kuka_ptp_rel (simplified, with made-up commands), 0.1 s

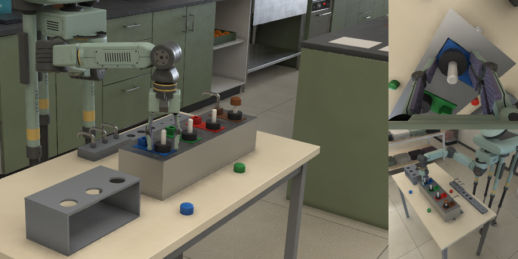R joints 69 105 -85 84 -75 97 72, 732 -244 139, 0 0 -100, -82 -57 0, 58. Torso joints 597. Base. Camera 1715 -1606 753, -51 79 -32, 83 56 5

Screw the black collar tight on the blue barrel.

PTP_REL {A1 0.01, A2 0.05, A3 0.02, A4 -0.06, A5 0.05, A6 0.04, A7 -0.06}
